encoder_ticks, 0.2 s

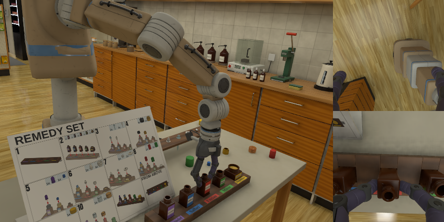R joints 75 64 -116 66 -50 9 81, 327 -570 72, 0 0 -100, 96 27 0, 26, tips 0 -22 145, 0 21 146. L joints -26 146 35 115 -60 40 -113, 345 322 418, 0 0 -100, 0 -100 0, 126, tips 0 75 146, 0 -74 147. Torso joints 686. Base. Camera -142 -1148 547, 45 83 -33, 89 -46 6
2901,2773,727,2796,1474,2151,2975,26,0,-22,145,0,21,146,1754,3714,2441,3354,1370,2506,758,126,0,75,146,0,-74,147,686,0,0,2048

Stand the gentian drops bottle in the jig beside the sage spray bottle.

2887,2765,728,2785,1487,2154,2975,11,0,-4,139,0,-5,135,1754,3714,2441,3355,1370,2506,758,126,0,75,146,0,-74,147,686,0,0,2048
